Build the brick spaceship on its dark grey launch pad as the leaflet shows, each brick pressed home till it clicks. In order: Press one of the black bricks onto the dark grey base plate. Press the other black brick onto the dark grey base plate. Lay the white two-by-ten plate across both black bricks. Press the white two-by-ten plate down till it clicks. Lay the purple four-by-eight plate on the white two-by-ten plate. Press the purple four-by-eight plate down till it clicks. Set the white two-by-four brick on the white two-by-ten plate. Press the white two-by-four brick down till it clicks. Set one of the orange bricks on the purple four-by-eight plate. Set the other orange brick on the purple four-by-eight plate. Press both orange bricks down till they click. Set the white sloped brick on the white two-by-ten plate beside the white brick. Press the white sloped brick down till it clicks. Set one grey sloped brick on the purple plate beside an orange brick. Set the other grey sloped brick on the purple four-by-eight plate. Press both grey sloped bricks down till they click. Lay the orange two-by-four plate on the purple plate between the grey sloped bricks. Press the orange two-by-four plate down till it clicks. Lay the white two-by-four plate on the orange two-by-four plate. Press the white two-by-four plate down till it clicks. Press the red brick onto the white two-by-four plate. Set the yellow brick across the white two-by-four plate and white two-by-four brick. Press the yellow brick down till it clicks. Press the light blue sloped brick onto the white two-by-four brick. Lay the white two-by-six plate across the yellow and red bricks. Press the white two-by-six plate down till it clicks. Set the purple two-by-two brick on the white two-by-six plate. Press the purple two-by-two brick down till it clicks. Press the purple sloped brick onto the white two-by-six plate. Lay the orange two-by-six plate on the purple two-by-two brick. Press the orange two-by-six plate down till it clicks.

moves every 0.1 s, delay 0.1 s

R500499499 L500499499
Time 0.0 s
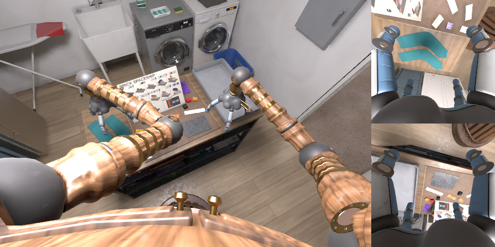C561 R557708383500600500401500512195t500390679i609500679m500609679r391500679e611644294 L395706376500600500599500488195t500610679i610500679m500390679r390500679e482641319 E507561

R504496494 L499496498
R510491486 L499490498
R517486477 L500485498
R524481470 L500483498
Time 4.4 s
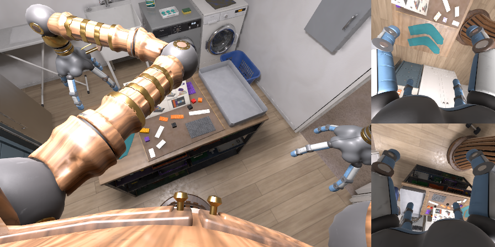C561 R626655300500600500401500512195t500390679i609500679m500609679r391500679e663572204 L393644377499600500599500488195t500610679i610500679m500390679r390500679e491587349 E507561

B509507553
B511508560
B511510567
B511510572
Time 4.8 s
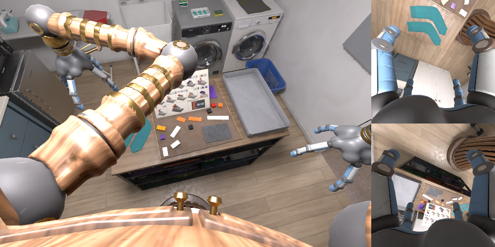C561 R626655300500600500401500512195t500390679i609500679m500609679r391500679e663572203 L393645377500600500599500488195t500610679i610500679m500390679r390500679e491586348 E507561

B512510575
B513511578
B513511579
B513511577
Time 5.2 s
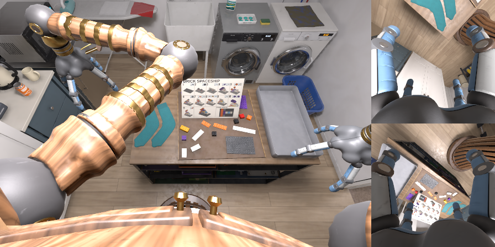C561 R627655300500600500401500512195t500390679i609500679m500609679r391500679e664572203 L394645377500600500599500488195t500610679i610500679m500390679r390500679e491586348 E507561

B512510575
B511510571
B511509566
B510508560
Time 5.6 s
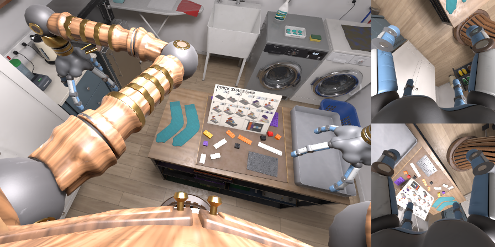C561 R627655299500600500401500512195t500390679i609500679m500609679r391500679e664572202 L394645376500600500599500488195t500610679i610500679m500390679r390500679e492586347 E507561

B509507553
B507506544
B506504535
B504503525
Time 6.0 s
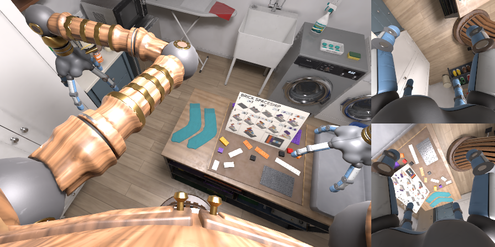C561 R627655299500600499401500512195t500390679i609500679m500609679r391500679e665572202 L394645376500600500599500488195t500610679i610500679m500390679r390500679e493586347 E507561

B503502515
hold
hold
hold
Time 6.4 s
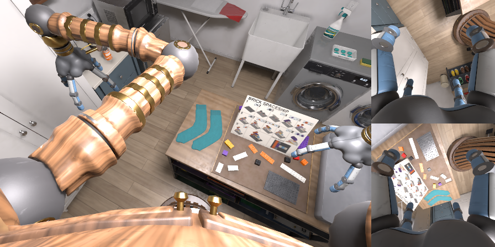C561 R627655299500600500401500512195t500390679i609500679m500609679r391500679e664572202 L394645376500600500599500488195t500610679i610500679m500390679r390500679e493586347 E507561

hold
hold
hold
hold
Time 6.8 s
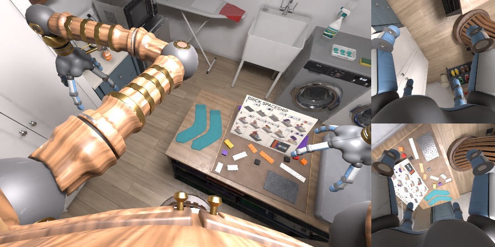C561 R627655300500600500401500512195t500390679i609500679m500609679r391500679e664572203 L394645377500600500599500488195t500610679i610500679m500390679r390500679e492586348 E507561

R499501499 L499502499
R499505498e501507502 L499505498e501506499
R499509498e501511502 L499509498e501511500
R499512498e501514503 L499512498e501514500
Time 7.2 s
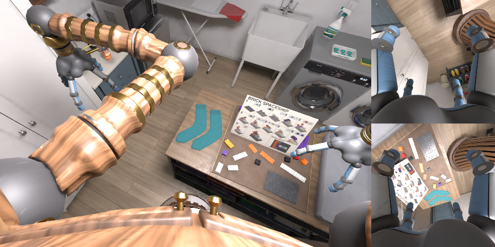C561 R627655300500600500401500512195t500390679i609500679m500609679r391500679e664572203 L394645377500600500599500488195t500610679i610500679m500390679r390500679e492586348 E507561

R499515499e501516503 L499515499e501516500
R498518499e501520503 L498519499e500519500
R498521499e501523503 L498523499e500523499
R498524499e501524503 L498525499e501524499
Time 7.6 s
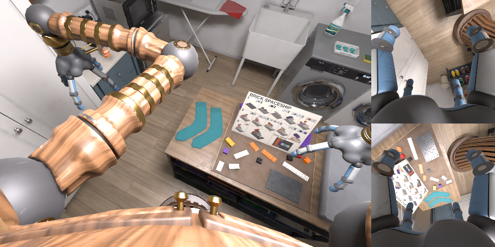C561 R627655300500600500401500512195t500390679i609500679m500609679r391500679e664572203 L394645377500600500599500488195t500610679i610500679m500390679r390500679e492587348 E507561

R498526499e501525503 L498526499e501524499
R499523499e501524503 L499524499e501523499
R499520499e501522503 L499521498e501522499
R499519498e501521503 L499519498e501521499
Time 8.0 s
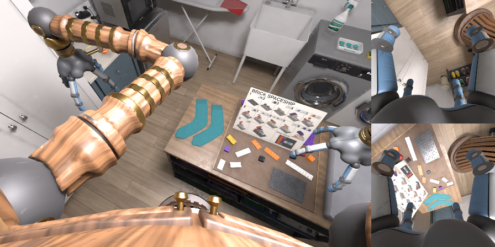C561 R627657300500600500401500512195t500390679i609500679m500609679r391500679e664573203 L394647377500600500599500488195t500610679i610500679m500390679r390500679e492587347 E507561

R499519498e501521503 L498520499e500520500
R499519499e501521503 L498521499e500521500
R498520499e501522503 L498521499e500522500
R498521499e501523503 L498521499e501522499
